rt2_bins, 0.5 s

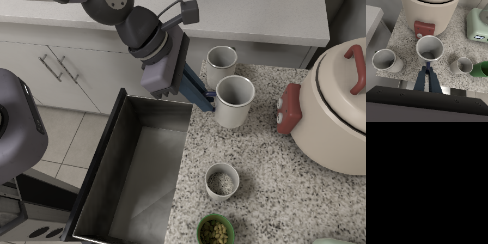R 492 -207 971, 37 -35 -86, -69 -73 1, 11. Camera 329 -420 1386, 20 43 -88, 83 -55 -8

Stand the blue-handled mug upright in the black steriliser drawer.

0 119 146 132 128 128 140 255
